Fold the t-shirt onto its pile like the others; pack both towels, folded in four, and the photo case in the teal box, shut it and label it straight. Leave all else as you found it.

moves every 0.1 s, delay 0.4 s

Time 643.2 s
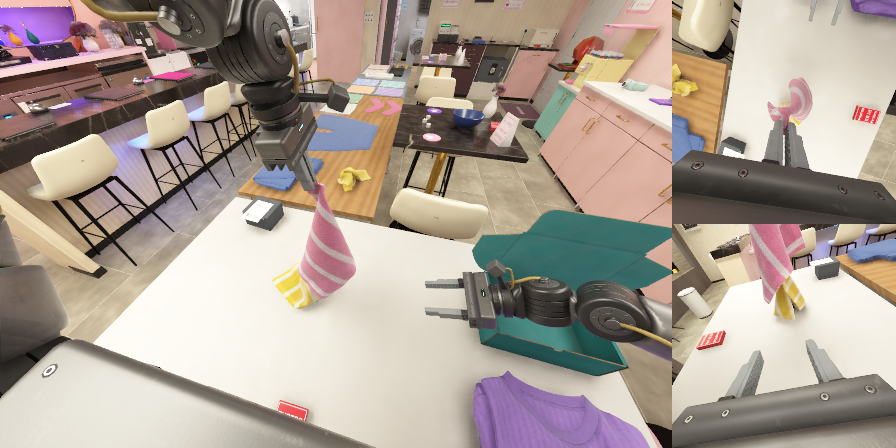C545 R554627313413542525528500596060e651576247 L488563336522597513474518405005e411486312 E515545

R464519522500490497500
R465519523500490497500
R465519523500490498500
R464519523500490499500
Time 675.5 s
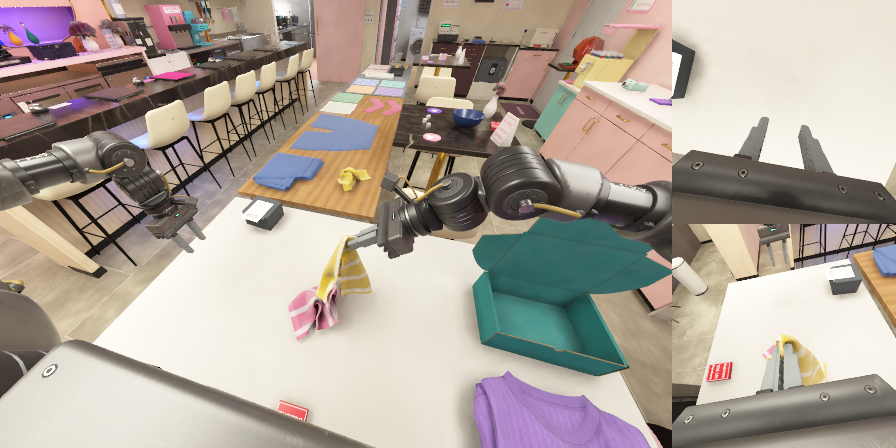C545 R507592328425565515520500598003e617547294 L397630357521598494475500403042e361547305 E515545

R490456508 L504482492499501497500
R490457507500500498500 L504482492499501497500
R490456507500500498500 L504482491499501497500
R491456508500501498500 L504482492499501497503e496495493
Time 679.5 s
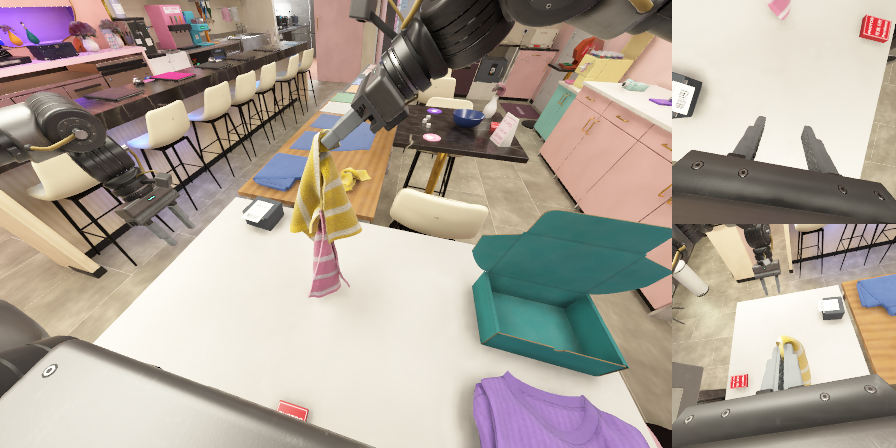C545 R496542337431571514519500598003e596510294 L401609347533594490472500404050e356540297 E515545

hold
hold
hold
hold
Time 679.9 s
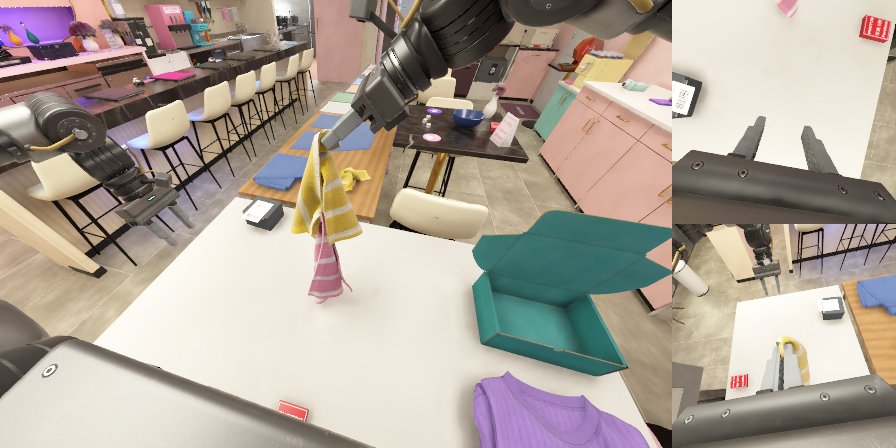C545 R496542337431571514519500598003e596510294 L401609347533594490472500404050e356540297 E515545

hold
hold
hold
hold
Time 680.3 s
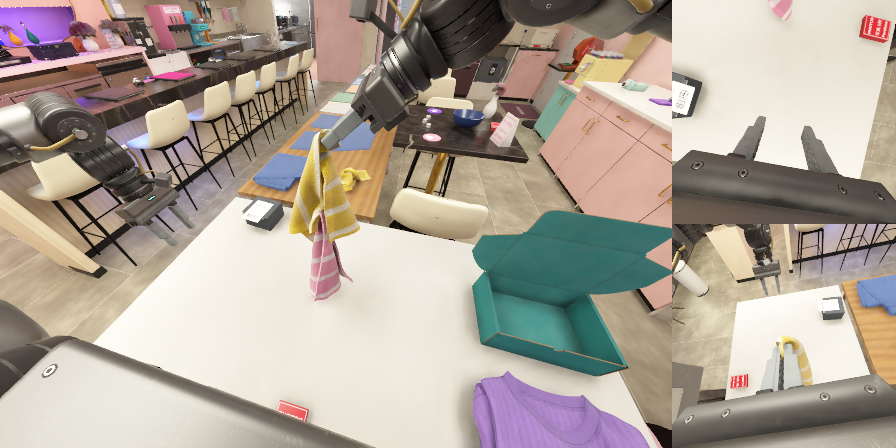C545 R496542337431571514519500598003e596510294 L401609347533594490472500404050e356540297 E515545

hold
hold
hold
hold
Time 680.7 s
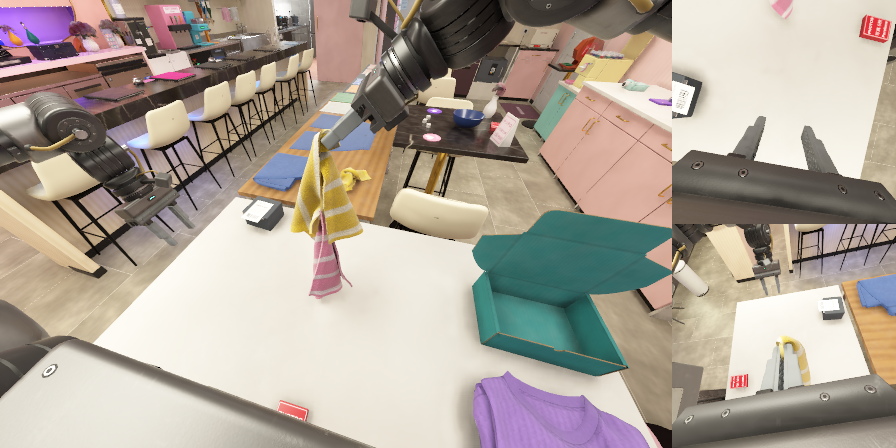C545 R496542337431571514519500598003e596510294 L401609347533594490472500404050e356540297 E515545

hold
hold
hold
hold
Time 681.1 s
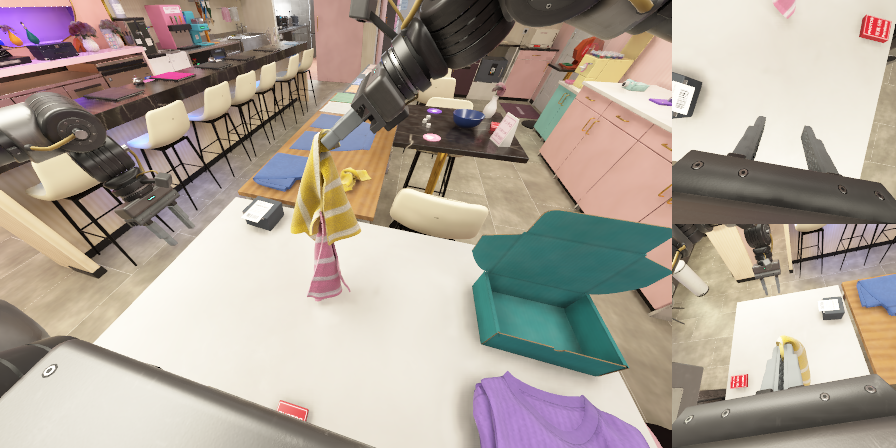C545 R496542337431571514519500598003e596510294 L401609347533594490472500404050e356540297 E515545

hold
hold
hold
hold
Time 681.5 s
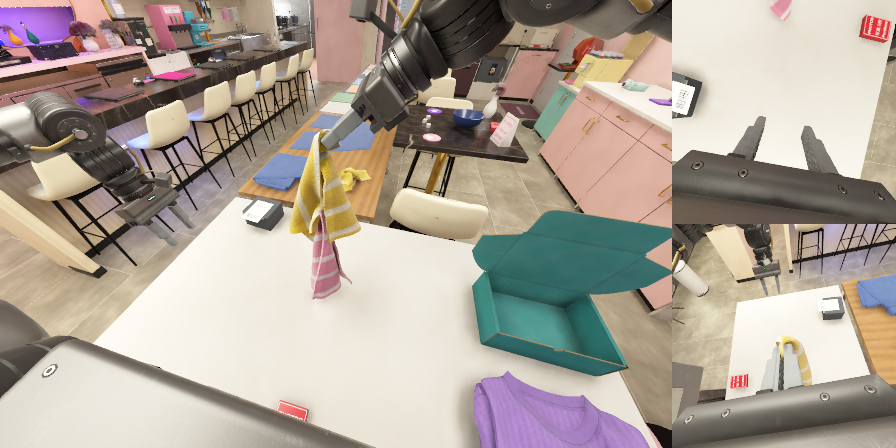C545 R496542337431571514519500598003e596510294 L401609347533594490472500404050e356540297 E515545

hold
hold
hold
hold
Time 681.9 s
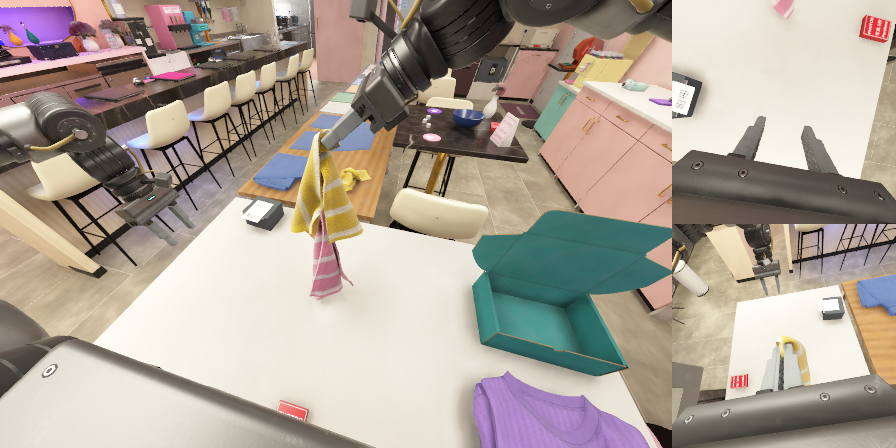C545 R496542337431571514519500598003e596510294 L401609347533594490472500404050e356540297 E515545

hold
hold
hold
R501499500497505498500 L506500499499500497500
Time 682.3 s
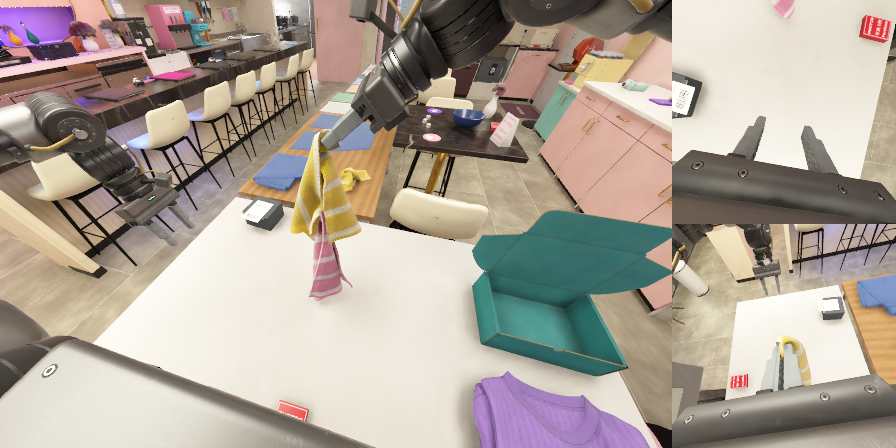C545 R496542337431571514519500598003e596510294 L401609347533594490472500404050e356540297 E515545

R502499500493509496500 L512500499498500494500
R501498500492512494500 L515501499498501493500
R501498501492512494500 L515501499498501492500
R501499501493512494500 L515500499497501492500
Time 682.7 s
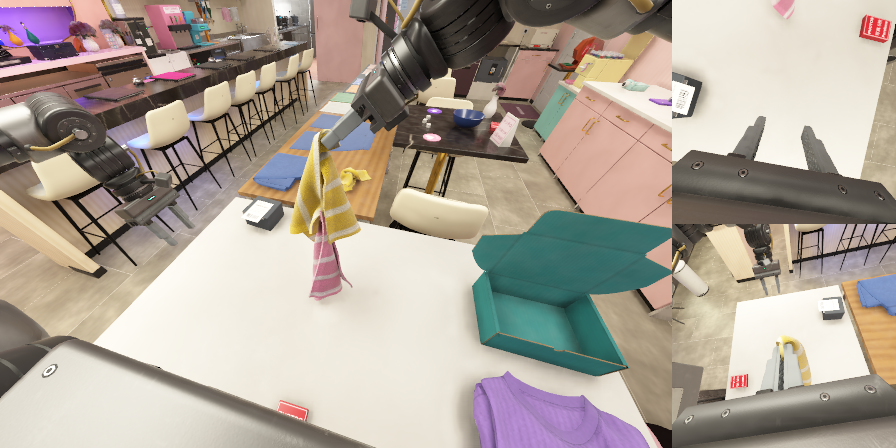C545 R496542337431571514520500598003e596510294 L402609347533594490472500404050e356540297 E515545

R502499501493513495500 L516500499497501492500
R502499500493513495500 L516500499497501493500
R502498500494513495500 L516500498497501493500
R501498500494513495500 L515500498498501492500
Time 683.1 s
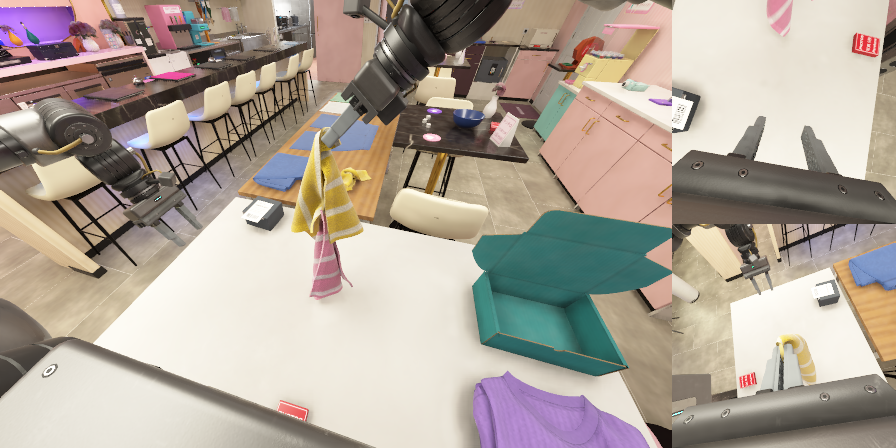C545 R497542338439577516535509593003e591505293 L407609347542590487471500404050e357541298 E515545

R501498500494514495500 L515501498498501492500
R501498500494514495500 L515501499497501492500
R501498500495514495500 L516500499497501492500
R502498501496514495500e484485492 L516500499497501492500
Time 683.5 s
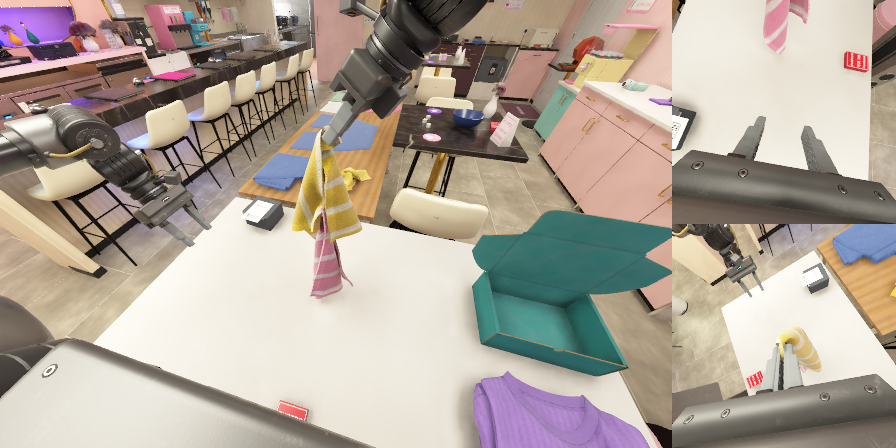C545 R497541338447583519552514584003e585501292 L414609346551584482469498405050e358542300 E515545

R502499500496514496500e485483489 L515500499498501492500
R502498500496514496500 L515500499498500492500
R502498500496514496500e483486490 L515500499498500492500
R501498500497514496500 L515500499497501493500
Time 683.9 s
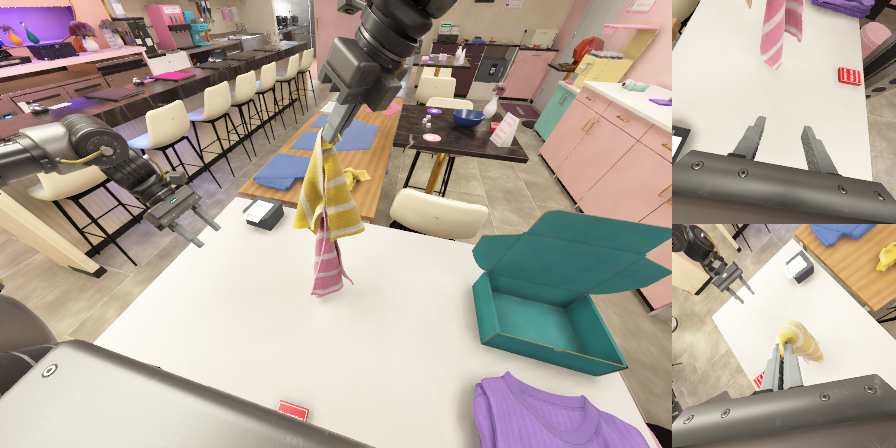C545 R497541338457588521568516572003e579496290 L420610346559577478468498405050e358543301 E515545

R502498501497514496500e481486489 L515500499497501493500
R502498501497514496500 L516500499498500492500
R502497500498515496500e480486487 L515499499498500492500
R501498499499515496500e479486486 L515499499498500492500
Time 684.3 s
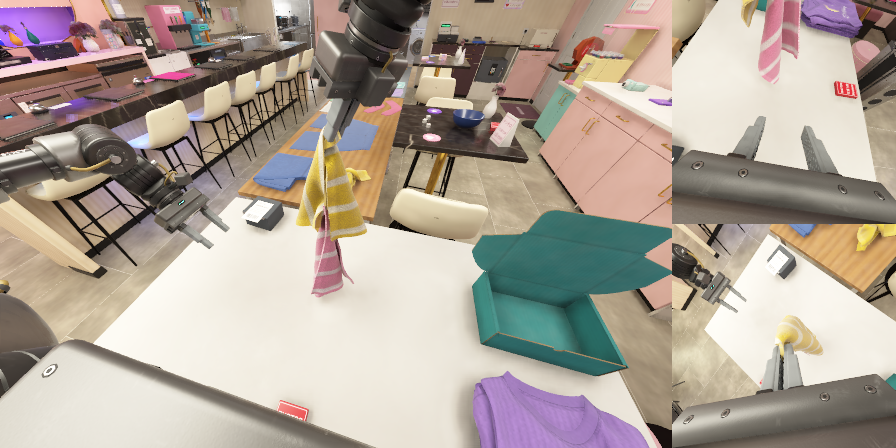C545 R498540338467591524581515556003e572491286 L426610345567570475467499406050e359545302 E515545

R502497500499515496500 L515500499498501492500
R502498501499515496500e479491489 L515500499498501492500
R502498501499515496500 L515500500497501492500
R502498500500515496500e478491487 L515500500497500492500
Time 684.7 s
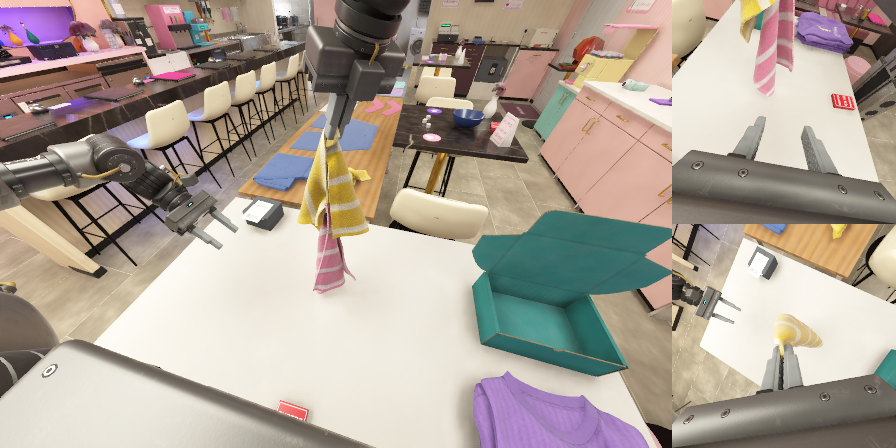C545 R499539339477594526592512538003e565486282 L432610345574562472466499406050e359547303 E515545

R502497500500515497500 L514500499498500492500
R502497500501515497500e479494488 L514499498498500492500
R502498500501514497500 L514499498498501493500
R501498500501509497500 L509500499
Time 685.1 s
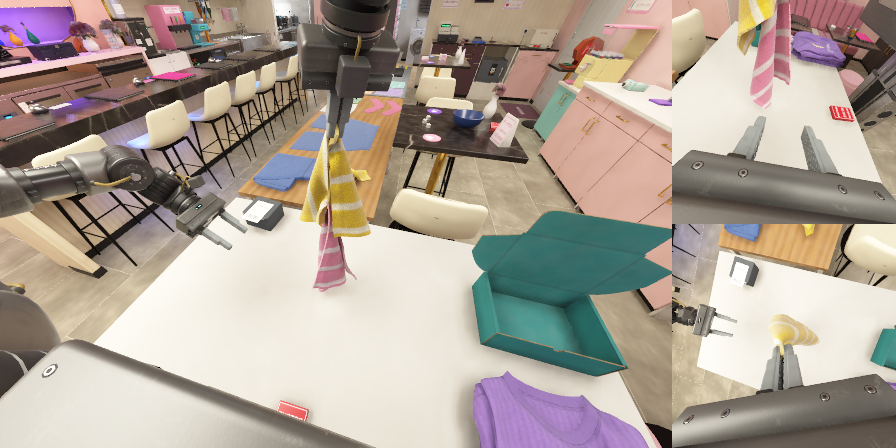C545 R499539339487595529598507519003e557482278 L438610345580552469464499407050e361549305 E515545

Re493498495 L504500501500500498500
hold
hold
L500499499
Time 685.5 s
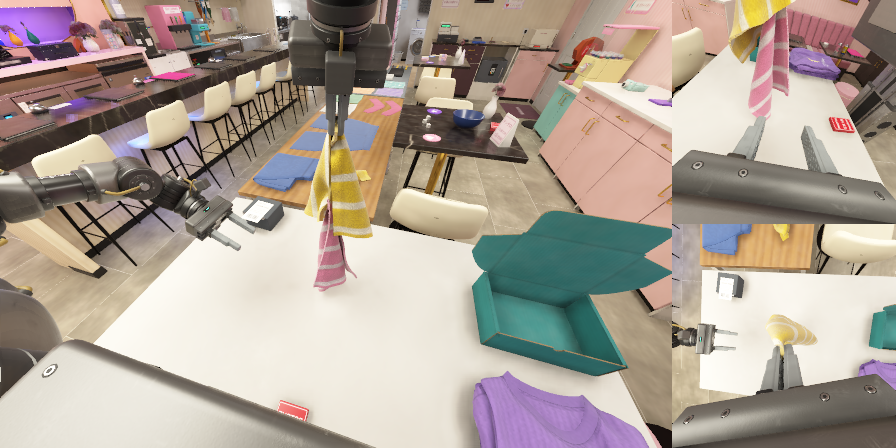C545 R500538339497595531600503499003e549480273 L444610344584543467463500407050e362552307 E515545

hold
hold
hold
hold
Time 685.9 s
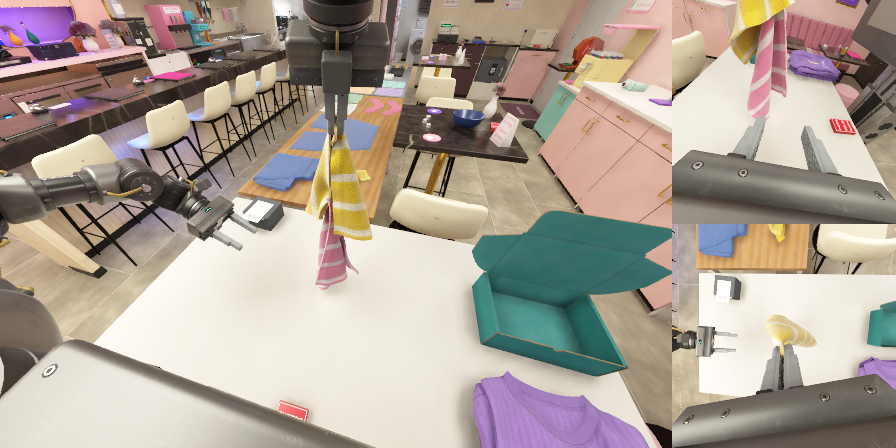C545 R500538339498595531600502498003e547479272 L444610345584542467464500407050e362552307 E515545

hold
hold
hold
hold
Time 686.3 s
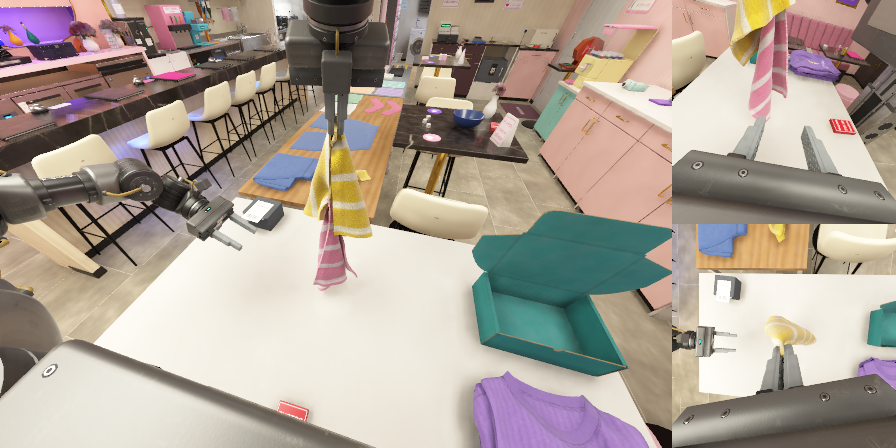C545 R500538339498595531600502498003e547479272 L444610344584542467464500407050e362552307 E515545

hold
hold
hold
hold
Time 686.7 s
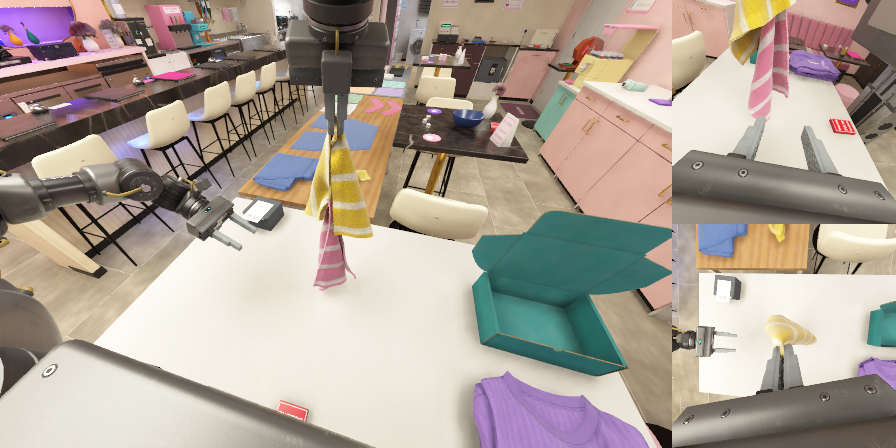C545 R500538339498595531600502498003e547479272 L444610345584542467464500407050e361552307 E515545

hold
hold
hold
hold
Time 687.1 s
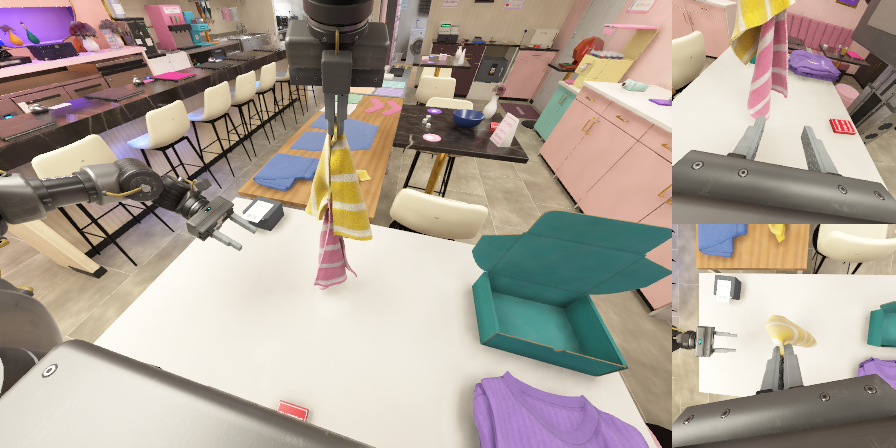C545 R500538339498595531600502498003e547479272 L444610345584542467464500407050e361552307 E515545

hold
hold
hold
hold
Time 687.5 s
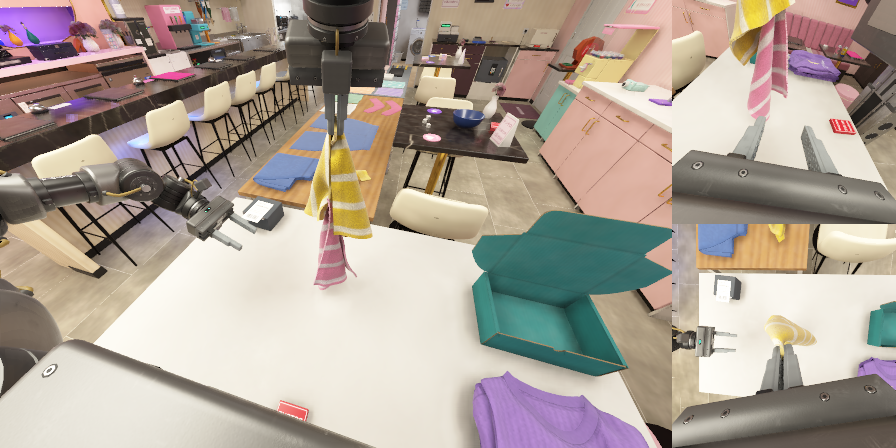C545 R500538339498595531600502498003e547479272 L444610345584542467464500407050e362552307 E515545

L517501491500493501497
L534502482500485501494
L543500476501480500500
L542498476501480498493
L542498476500480496500
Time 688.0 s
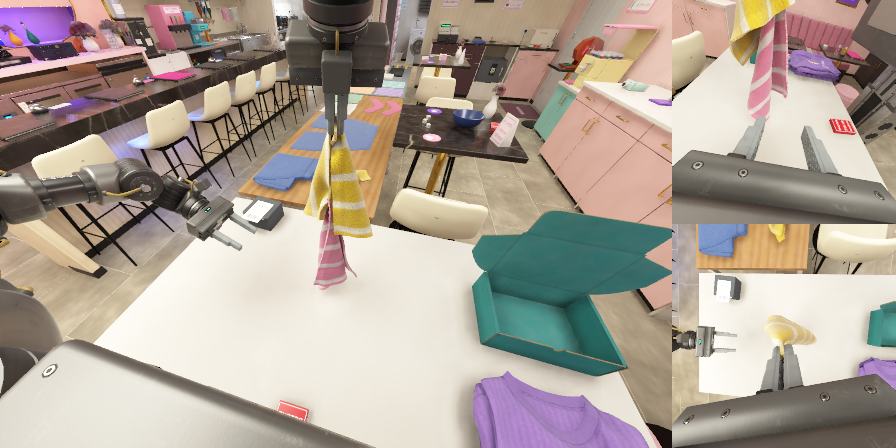C545 R500538339498595531600502498003e547479272 L444610344585542468464500407050e361552307 E515545

L543499477500480495497
R501500501 L543499478500481494500
L539498478500483493500
L525498485499488495500
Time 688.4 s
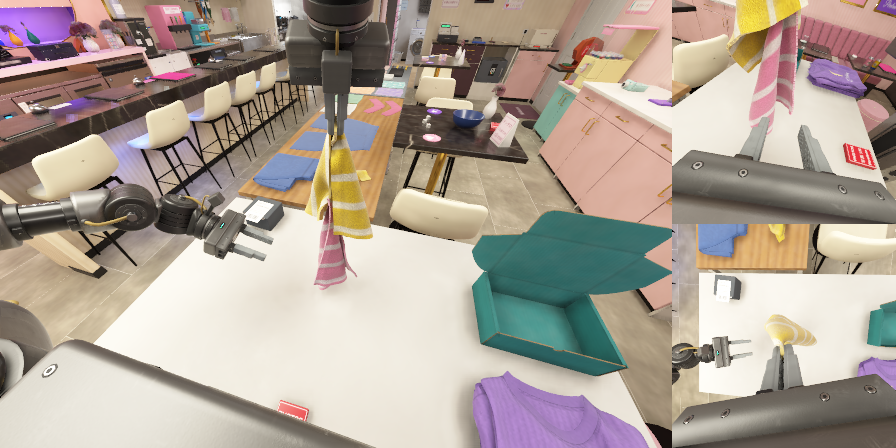C545 R500538339498595531600502498003e547479273 L461611336590542490488501401041e356556299 E515545

L510499493
hold
hold
hold
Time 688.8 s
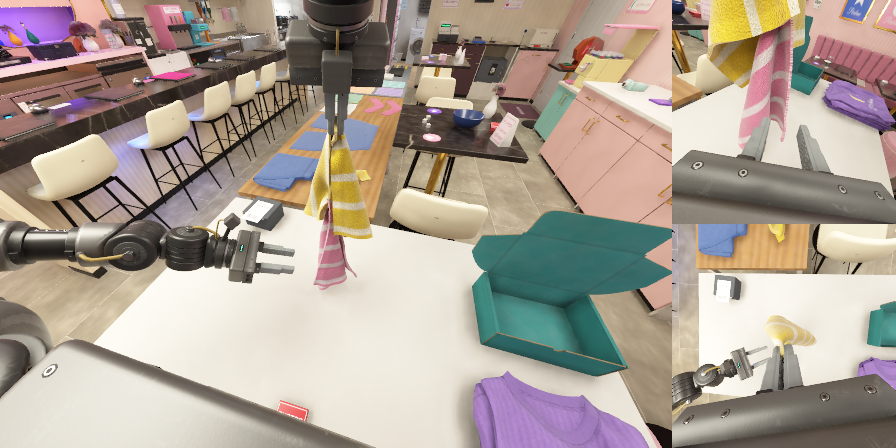C545 R500538339498595531600502498003e546479272 L477610327593535512513501401038e356561298 E515545

hold
hold
hold
hold
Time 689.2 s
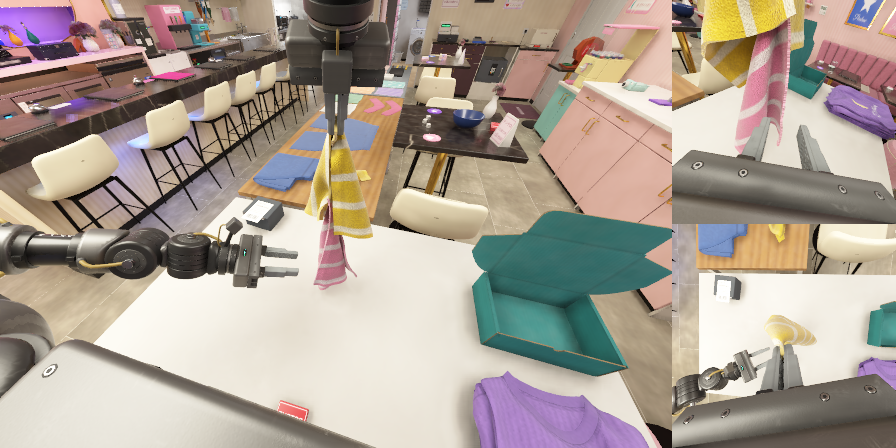C545 R500538339498595531600502498003e547479272 L478610326593534514515500401038e357562299 E515545

hold
hold
L515505502500500500493e512502519
L528510504500500500492
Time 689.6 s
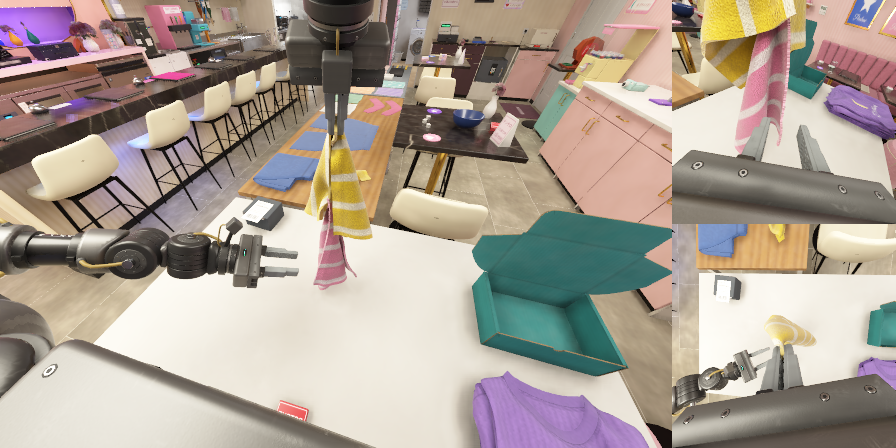C545 R500538339498595531600502498003e547479272 L478610326593534514515500401038e357562299 E515545

L535512505
L532512506
L529510505
L526509503
L524508502
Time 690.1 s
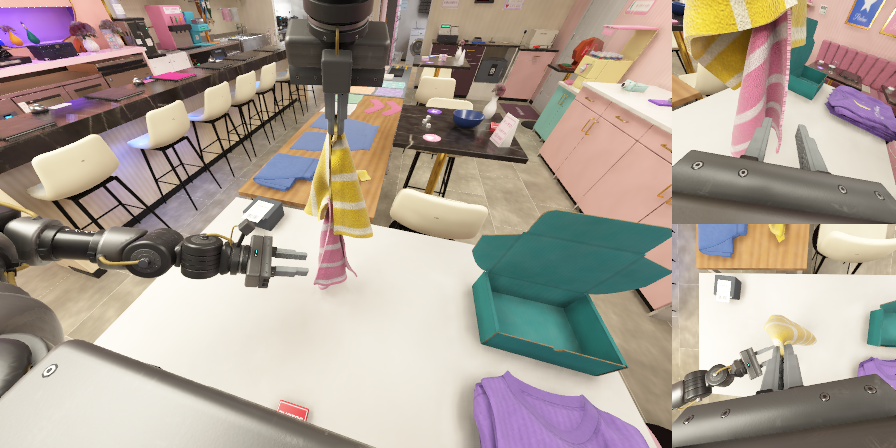C545 R500538339498595531600502498003e547479272 L485613327593534514515500401030e361563306 E515545

L521507503
L513505502
L505502501
hold
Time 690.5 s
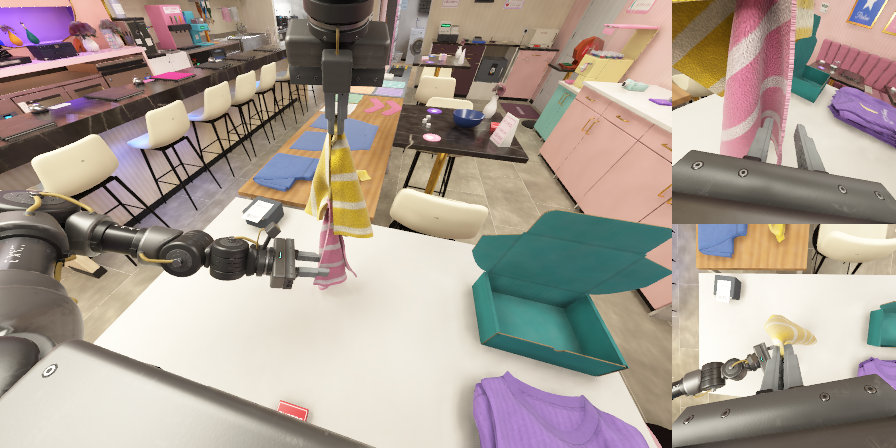C545 R500538339498595531600502498003e547479272 L496617329593534514515500401030e372568317 E515545

L500499499500500500470
hold
hold
hold
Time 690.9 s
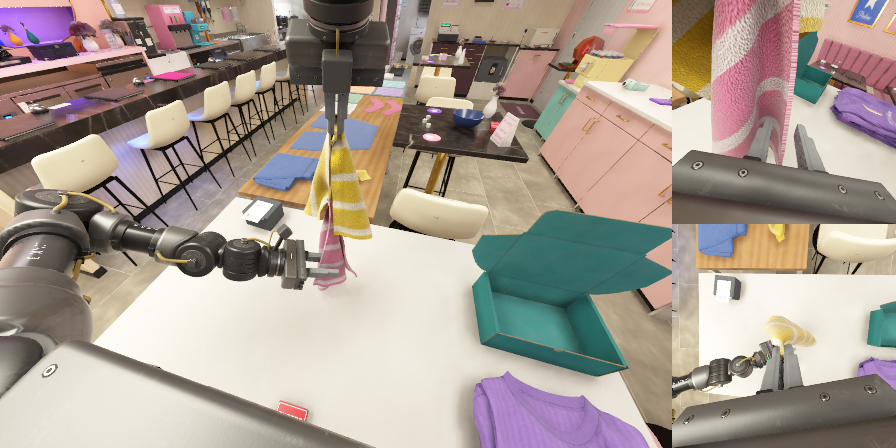C545 R500538339498595531600502498003e546479272 L500619329593534514515500401030e377571321 E515545

L500500500
hold
hold
hold
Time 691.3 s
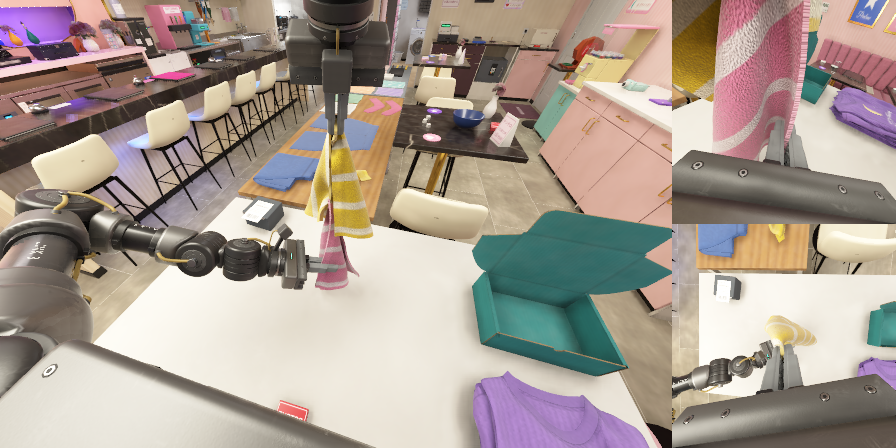C545 R500538339498595531600502498003e546479272 L501618329593534514515500401003e377571321 E515545

hold
hold
hold
hold
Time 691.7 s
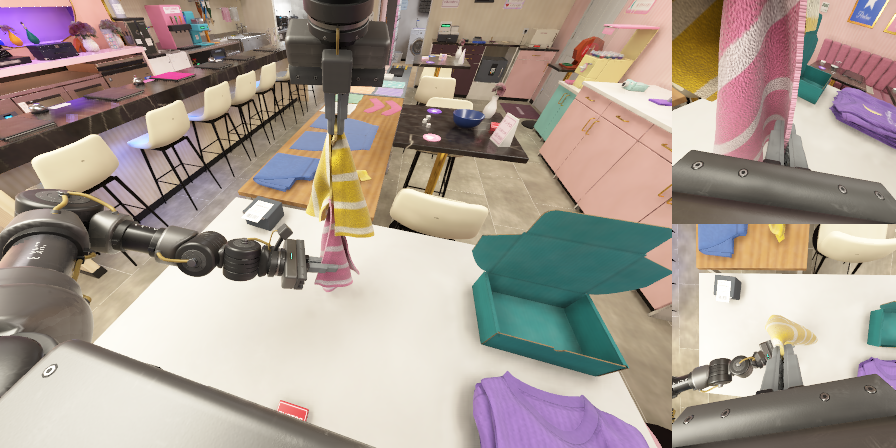C545 R500538339498595531600502498003e547479272 L501618329593534514515500401003e377571322 E515545

hold
hold
hold
hold
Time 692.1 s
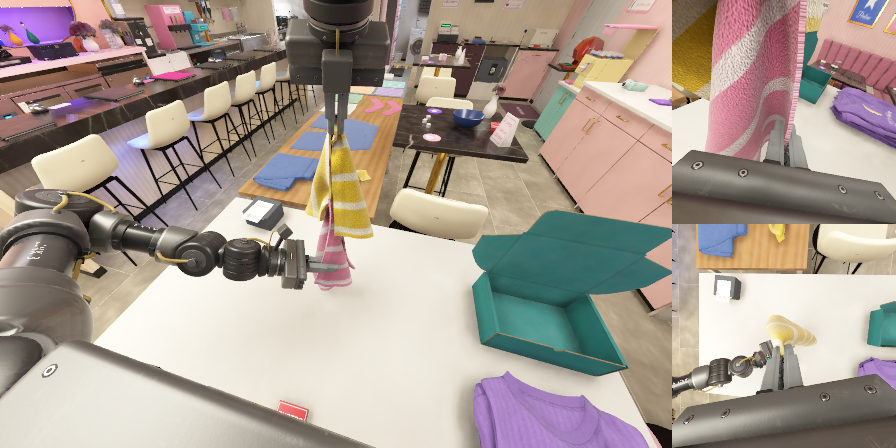C545 R500538339498595531600502498003e546479272 L500618329593534514515500401003e377571321 E515545

hold
hold
hold
hold
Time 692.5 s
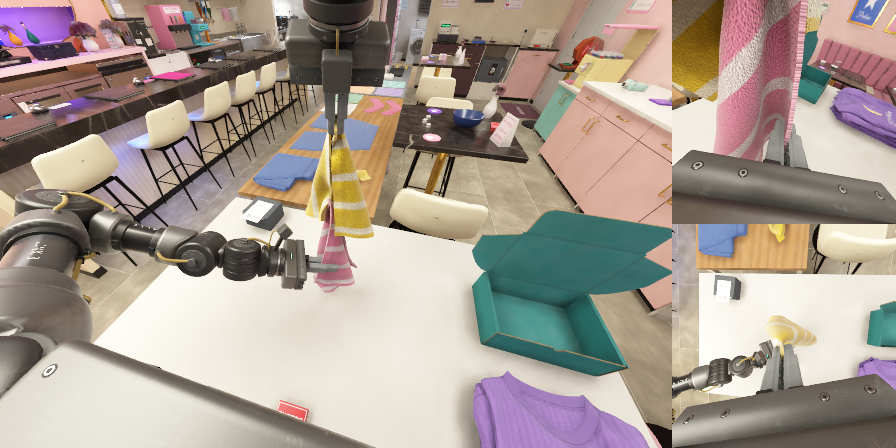C545 R500538339498595531600502498003e546479272 L500618329593534514515500401003e377571321 E515545

hold
hold
hold
hold
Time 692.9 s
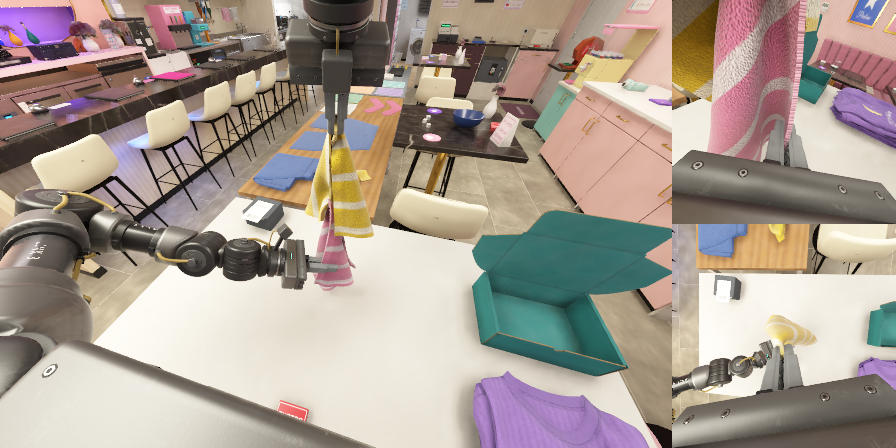C545 R500538339498595531600502498003e547479272 L500618329593534514515500401003e377571321 E515545

hold
hold
hold
hold
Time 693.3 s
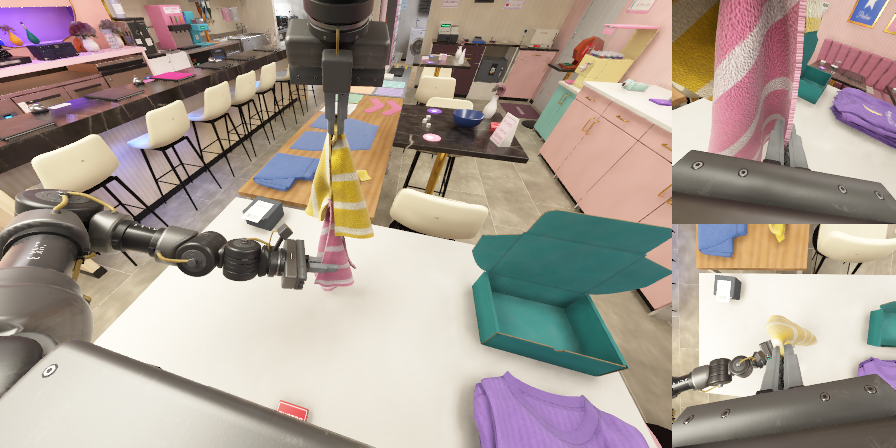C545 R500538339498595531600502498003e547479272 L500618329593534514515500401003e377571321 E515545

hold
hold
hold
hold
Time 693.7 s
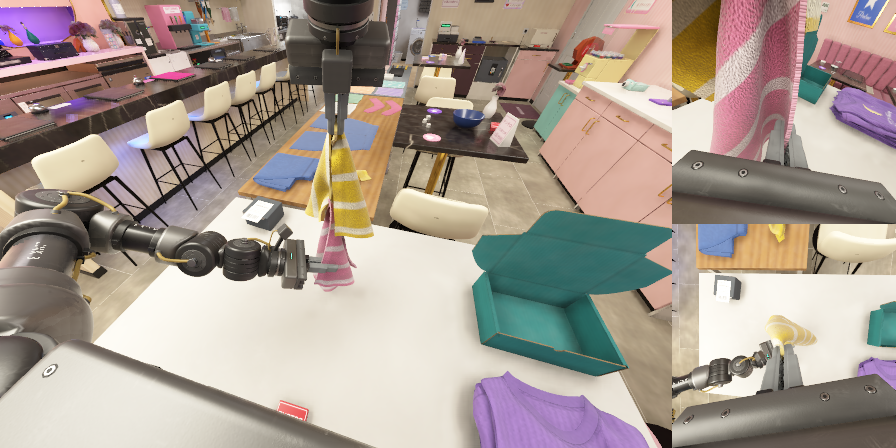C545 R500538339498595531600502498003e547479272 L500618329593534514515500401003e377571321 E515545

hold
hold
hold
hold
hold
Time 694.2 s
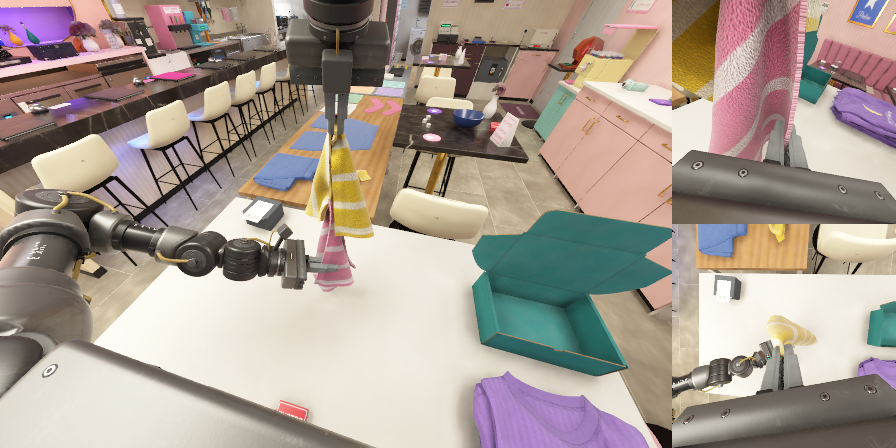C545 R500538339498595531600502498003e547479272 L500618329593534514515500401003e377571321 E515545

hold
hold
hold
L500505499
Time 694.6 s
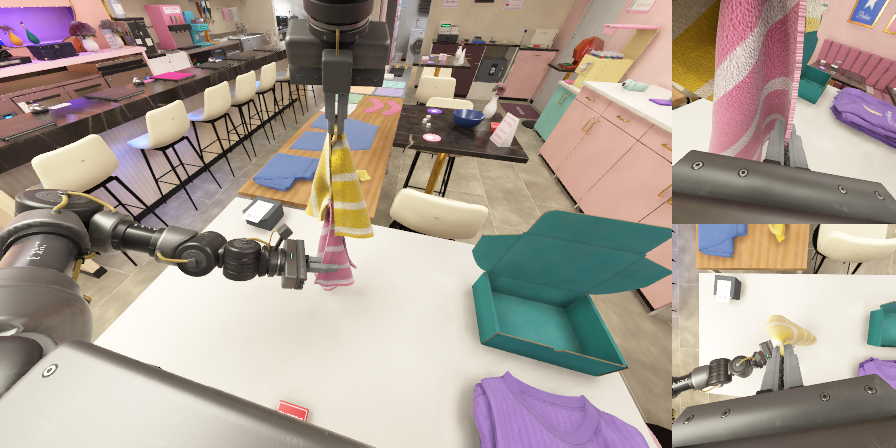C545 R500538339498595531600502498003e547479272 L500618329593534514515500401003e377571321 E515545

L499511498
L499514498
L499514498
L499514498
L499515497e502507500
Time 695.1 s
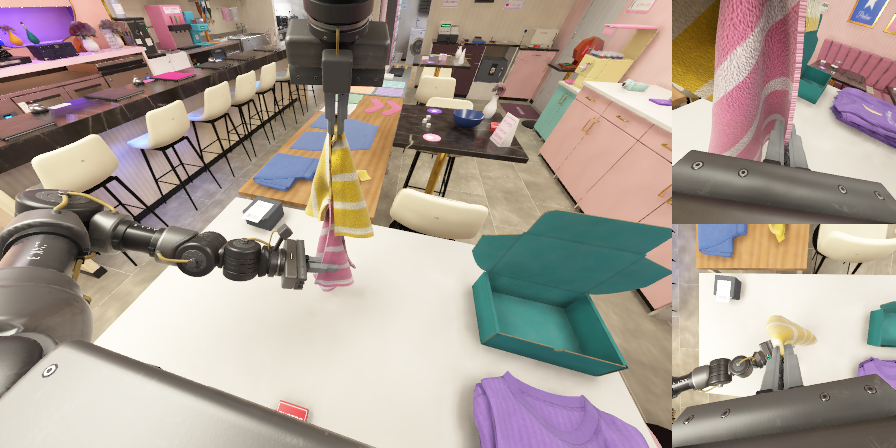C545 R500538339498595531600502498003e546479272 L500619329593534514515500401003e377572321 E515545

L499515497e503506501
L499515497
L499512498
hold
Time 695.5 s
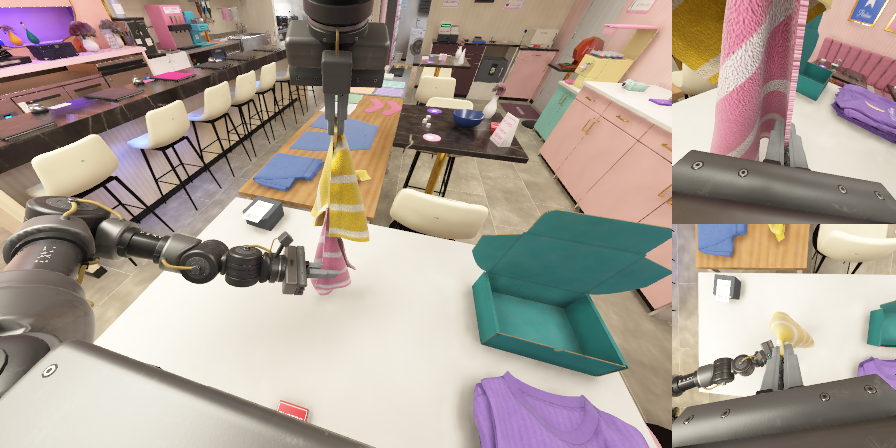C545 R500538339498595531600502498003e546479272 L500624329593534514515500401003e378575321 E515545

hold
hold
hold
hold
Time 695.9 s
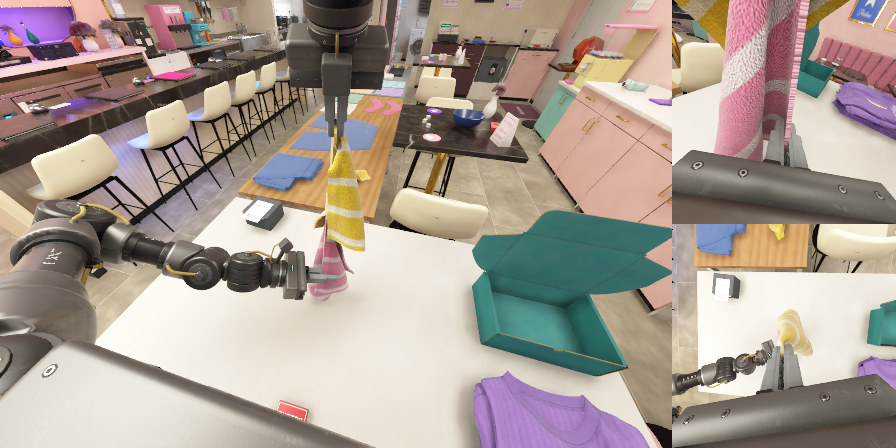C545 R500539339498595530600502498003e546480273 L500628328593533514515500401003e378577321 E515545

hold
hold
hold
hold
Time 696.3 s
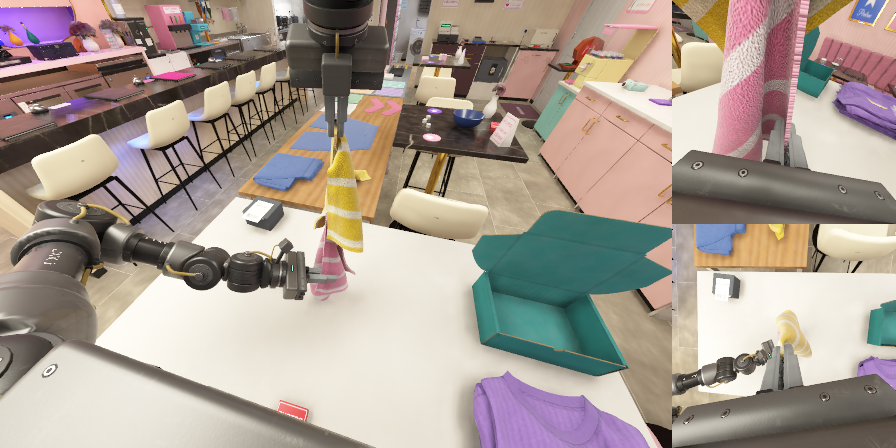C545 R500539339498595530600502498003e546480273 L500628328593533514515500401003e378577321 E515545

hold
hold
L499510498
L498514497
